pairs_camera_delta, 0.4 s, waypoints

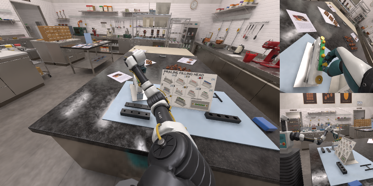R -7 -135 794, -3 81 59, 17 -57 80, 7, tips 15 36 124, 24 57 125, 6 58 125, -10 43 56, -22 42 51. Base. Head -58 34. Camera 564, 3 -81 -58

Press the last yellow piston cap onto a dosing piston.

position x=-1 y=+5 z=+6 grip=-7 thumb thumb_x=+1 thumb_y=+21 thumb_z=-8 index index_x=-2 index_y=-11 index_z=-4 middle middle_x=+0 middle_y=-12 middle_z=-6 ring ring_x=+0 ring_y=-1 ring_z=+0 little little_x=+0 little_y=+0 little_z=+0 | base forward=+0 left=+0 turn_left=+0.0
